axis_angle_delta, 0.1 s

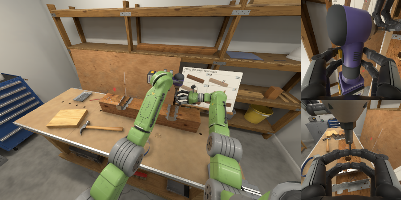R 699 -214 261, 45 85 -27, 88 -47 -2, 0, tips 18 -8 131, 18 7 130, -18 6 131, -18 -7 131. L 722 -152 391, 86 -31 -39, -37 14 -92, 46, tips 18 36 146, 18 -26 146, -18 -26 146, -18 30 146. Base. Camera 124 -8 701, 78 -4 -62, -5 -100 0

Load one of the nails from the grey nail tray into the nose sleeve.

right position: -0.1 0.1 0.3; rotation: -0.01 -1.00 0.01 0.1; gripper: 0.0; thumb: 0.0 0.1 0.0; index: 0.0 -0.3 -0.2; middle: 0.0 -0.2 -0.1; ring: 0.0 0.3 -0.2
left position: -0.2 0.0 0.4; rotation: -0.48 -0.88 0.03 0.1; gripper: 3.1; thumb: 0.0 -2.8 -0.8; index: -0.1 3.5 -1.6; middle: -0.1 3.5 -1.4; ring: -0.1 -4.4 -2.4
base: 0.0 0.0 0.0
